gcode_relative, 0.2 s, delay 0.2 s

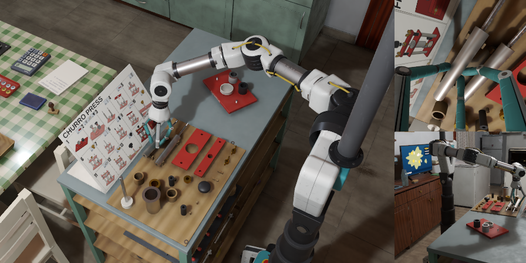R 648 -65 44, 0 21 -98, -100 1 0, 17, tips 0 -26 199, 7 6 197, -8 6 197. Base. Camera -22 767 1461, 31 -54 -78, -87 -50 0

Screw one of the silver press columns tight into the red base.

G91 G1 X-1.9 Y-26.2 Z18.4 A-7.5 B0.4 C-0.5 S1.2
M100 (index) -6.8 3.9 -1.8
M100 (middle) 7.4 2.9 -2.5
